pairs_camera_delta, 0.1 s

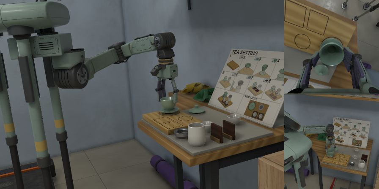R 114 16 1347, 8 97 22, -67 -11 74, 68. Base. Camera 426, -9 -97 -22

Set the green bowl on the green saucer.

position x=+0 y=+1 z=+0 grip=+14
